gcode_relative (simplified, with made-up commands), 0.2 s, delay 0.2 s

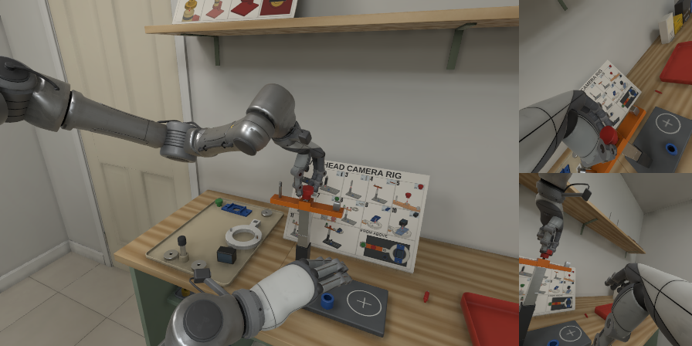R 709 79 224, 46 59 -66, 75 14 64, 104, tips 9 -10 133, 25 112 135, 6 113 135, -11 113 131. L 721 310 313, 0 -1 -100, -71 -70 1, 30, tips 14 -25 134, 26 -71 135, 7 -72 135, -11 -44 72. Base. Camera 640 -343 624, -5 92 -38, 100 5 -1

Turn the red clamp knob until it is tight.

T1 G91 G1 X0.1 Y-0.4 Z0.0
T2 G91 G1 X0.8 Y-0.4 Z0.0 A-0.1 B0.0 C-7.0 S13.1
T2 M100 (thumb) 0.0 -2.1 -0.5
T2 M100 (middle) 0.0 1.2 -0.4
T2 M100 (ring) 0.0 -0.1 -1.9
